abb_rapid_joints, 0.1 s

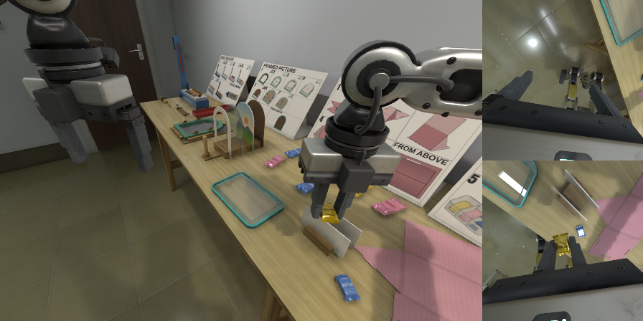R joints 109 30 -92 108 -72 91 -110, 380 -73 158, 0 0 -100, 15 -99 0, 26. L joints -14 128 35 115 130 -87 41, 341 272 237, 0 0 -100, 0 -100 0, 110. Torso joints 290. Base. Camera 127 19 403, 82 17 -54, 21 -98 0
T_ROB_R: MoveAbsJ [109.4,29.6,-92.5,108.2,-71.8,91.4,-110.4], vmax, fine, tool0;
T_ROB_R: g_MoveTo 25.8;
T_ROB_L: MoveAbsJ [-14.1,128.2,34.5,115.3,129.9,-87.3,40.9], vmax, fine, tool0;
T_ROB_L: g_MoveTo 110.0;
Set_torso [289.9];
Set_base [0.0,0.0,0.0];

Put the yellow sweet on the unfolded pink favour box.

T_ROB_R: MoveAbsJ [109.5,30.0,-92.5,108.3,-71.8,91.5,-110.1], vmax, fine, tool0;
T_ROB_R: g_MoveTo 21.1;
T_ROB_L: MoveAbsJ [-14.2,128.4,34.6,115.3,130.0,-87.2,41.0], vmax, fine, tool0;
Set_base [-0.4,0.0,-4.2];
